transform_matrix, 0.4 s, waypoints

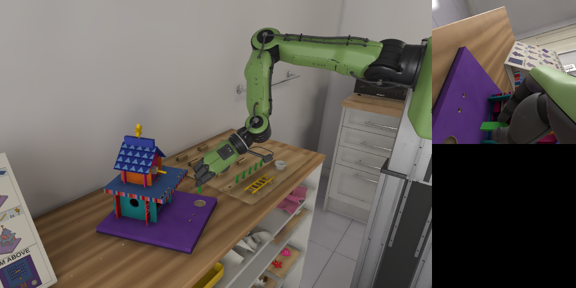R 441 -510 989, 12 -59 -80, 99 5 12, 2, tips 15 34 125, 16 58 126, 7 44 70, -10 41 62. Base. Camera 1042 -18 1439, -74 -55 -39, -60 80 3
matrix: 0.030 0.992 0.122 0.441 0.803 0.049 -0.594 -0.510 -0.595 0.115 -0.795 0.989; gripper: 0.002; thumb: 0.015 0.034 0.125; index: 0.016 0.058 0.126; middle: 0.007 0.044 0.070; ring: -0.010 0.041 0.062
base: 0.000 0.000 0.000

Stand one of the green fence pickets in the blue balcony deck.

matrix: -0.031 0.957 0.287 0.504 0.864 0.170 -0.475 -0.510 -0.503 0.233 -0.832 1.030; gripper: 0.000; thumb: 0.015 0.037 0.123; index: 0.016 0.055 0.124; middle: 0.007 0.044 0.071
